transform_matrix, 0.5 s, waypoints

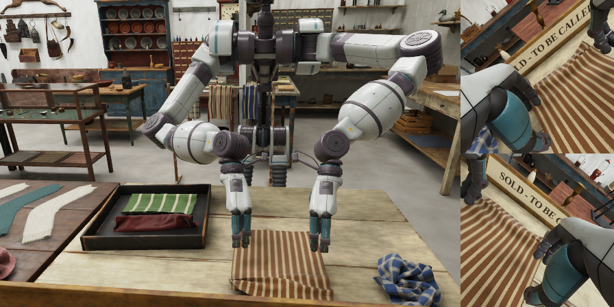R 773 -50 878, 1 0 -100, 99 14 1, 55, tips 22 20 153, 30 96 155, 6 96 154. L 774 161 881, 1 1 -100, -99 13 -1, 55, tips 21 -20 153, 29 -95 155, 6 -96 155. Base. Camera 1499 11 1402, -93 -11 -36, -11 99 -2
right matrix: -0.140 0.990 0.007 0.773 0.990 0.140 -0.004 -0.050 -0.005 0.006 -1.000 0.878; gripper: 0.055; thumb: 0.022 0.020 0.153; index: 0.030 0.096 0.155; middle: 0.006 0.096 0.154
left matrix: -0.135 -0.991 0.009 0.774 -0.991 0.135 0.007 0.161 -0.009 -0.008 -1.000 0.881; gripper: 0.055; thumb: 0.021 -0.020 0.153; index: 0.029 -0.095 0.155; middle: 0.006 -0.096 0.155
base: 0.000 0.000 0.000

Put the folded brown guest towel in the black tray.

right matrix: -0.141 0.990 0.002 0.762 0.990 0.141 -0.004 -0.049 -0.004 0.001 -1.000 0.877; thumb: 0.021 0.020 0.153; index: 0.030 0.097 0.154
left matrix: -0.134 -0.991 0.002 0.763 -0.991 0.134 0.003 0.160 -0.003 -0.001 -1.000 0.880; gripper: 0.056; thumb: 0.021 -0.019 0.153; index: 0.030 -0.096 0.155
